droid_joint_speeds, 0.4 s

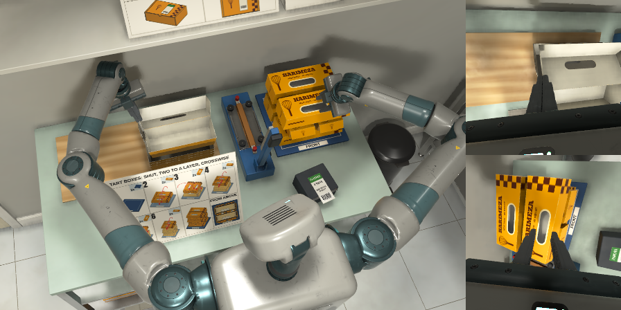R joints 93 65 -94 115 -109 72 141, 637 -379 255, 42 1 -91, -91 -2 -42, 34. L joints 81 29 -77 57 88 -89 35, 773 249 196, -2 -17 -99, 13 -98 17, 0. Torso joints 849. Base. Camera -165 203 1578, 45 -15 -88, -26 -97 3

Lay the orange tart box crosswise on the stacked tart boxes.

[0.32, -0.22, 0.05, 0.08, 0.49, 0.29, -0.23, 0.74, 0.08, 0.21, 0.03, 0.86, 0.00, 0.04, 1.03, 1.00, 0.001, 0.000, 0.000, 0.000]
